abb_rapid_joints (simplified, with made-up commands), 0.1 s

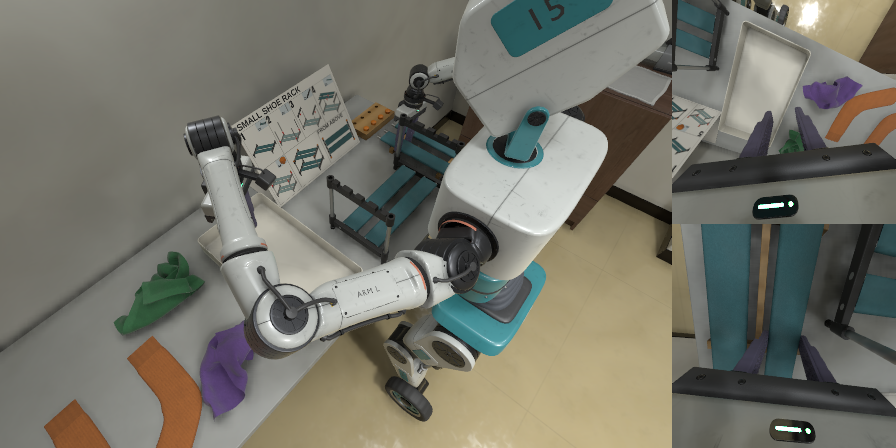R joints 95 57 -116 91 -81 64 31, 476 -327 31, 0 12 -99, 2 99 12, 56. L joints 134 66 -114 95 -71 105 58, 421 396 319, 0 -1 -100, -50 87 -1, 42. Torso joints 371. Base. Camera -21 598 960, 39 -43 -81, -76 -65 -2
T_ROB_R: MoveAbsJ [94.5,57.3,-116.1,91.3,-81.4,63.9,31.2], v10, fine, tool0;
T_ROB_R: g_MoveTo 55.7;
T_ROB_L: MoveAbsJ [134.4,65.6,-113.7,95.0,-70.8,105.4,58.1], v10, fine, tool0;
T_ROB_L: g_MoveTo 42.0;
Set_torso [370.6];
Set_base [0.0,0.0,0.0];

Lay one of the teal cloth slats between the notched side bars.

T_ROB_R: MoveAbsJ [94.4,57.3,-116.2,91.3,-81.5,63.8,31.5], v10, fine, tool0;
T_ROB_R: g_MoveTo 45.8;
T_ROB_L: MoveAbsJ [134.3,65.6,-113.7,94.9,-70.8,105.4,58.1], v10, fine, tool0;
Set_base [-0.1,0.0,0.0];
